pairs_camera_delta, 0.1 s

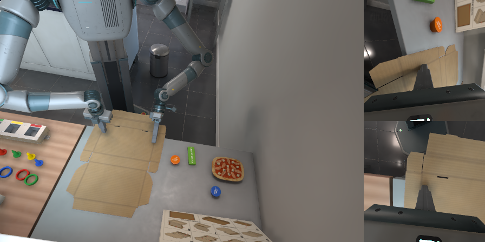R -439 51 1070, -12 58 80, 98 18 2, 0. L -156 110 1066, -18 97 13, 0 13 -99, 0. Base. Camera 1757, 12 -59 -80

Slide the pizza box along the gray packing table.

R: position x=+0 y=+10 z=+0 rotation rx=-0.1 ry=+0.2 rz=+0.4 | L: position x=+0 y=+11 z=+1 rotation rx=+0.5 ry=+0.2 rz=+0.2 grip=+1 | base forward=+0 left=+0 turn_left=+0.0
